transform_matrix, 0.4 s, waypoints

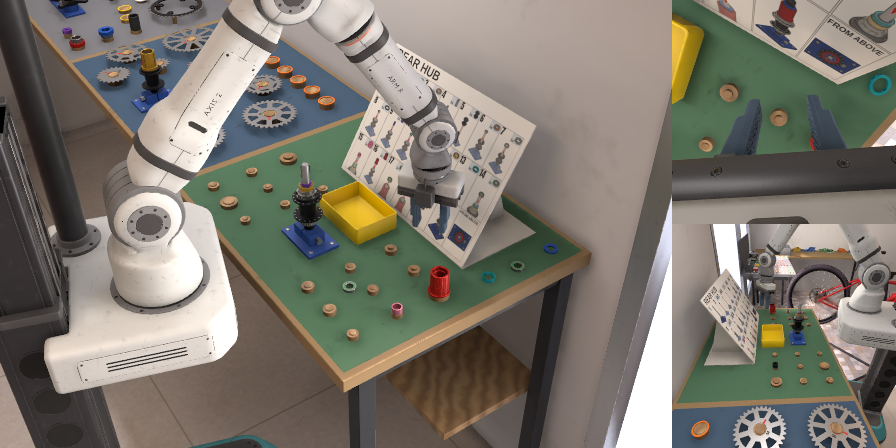R 560 53 93, 6 10 -99, 78 -62 -2, 41. Camera 106 -1068 1023, 19 77 -61, 97 -26 -3
matrix: 0.620 0.782 0.055 0.560 0.777 -0.623 0.096 0.053 0.110 -0.017 -0.994 0.093; gripper: 0.041

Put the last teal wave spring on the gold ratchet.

matrix: 0.467 0.881 0.079 0.646 0.868 -0.474 0.147 -0.024 0.167 0.000 -0.986 0.046
